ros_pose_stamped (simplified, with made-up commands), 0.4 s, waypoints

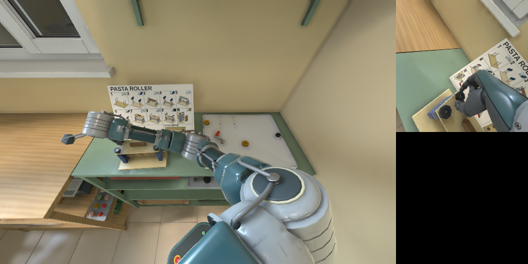R 623 5 125, 0 -2 -100, 99 -17 1, 13, tips 14 28 124, 16 67 126, 7 44 66, -9 40 59, -22 39 54. Base. Head -39 50. Camera 114 -50 618, 50 -40 -77, -63 -78 0
pose: {position: {x: 0.6232, y: 0.0049, z: 0.1245}, orientation: {x: 0.763, y: 0.646, z: -0.007, w: 0.009}}
gripper: {position: 0.0128}
thumb: {thumb_x: 0.0142, thumb_y: 0.0277, thumb_z: 0.1240}
index: {index_x: 0.0156, index_y: 0.0673, index_z: 0.1258}
middle: {middle_x: 0.0066, middle_y: 0.0438, middle_z: 0.0658}
ring: {ring_x: -0.0093, ring_y: 0.0400, ring_z: 0.0585}
little: {little_x: -0.0215, little_y: 0.0394, little_z: 0.0535}
base: {forward: 0.0000, left: 0.0000, turn_left: 0.000}
head: {pan: -0.680, tilt: 0.874}

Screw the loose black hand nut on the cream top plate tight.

pose: {position: {x: 0.6223, y: 0.0047, z: 0.1227}, orientation: {x: 0.398, y: 0.917, z: -0.014, w: 0.005}}
gripper: {position: 0.0186}
thumb: {thumb_x: 0.0151, thumb_y: 0.0234, thumb_z: 0.1240}
index: {index_x: 0.0151, index_y: 0.0709, index_z: 0.1257}
middle: {middle_x: 0.0066, middle_y: 0.0437, middle_z: 0.0732}
ring: {ring_x: -0.0093, ring_y: 0.0399, ring_z: 0.0627}
little: {little_x: -0.0215, little_y: 0.0394, little_z: 0.0565}
base: {forward: 0.0000, left: -0.0001, turn_left: 0.000}
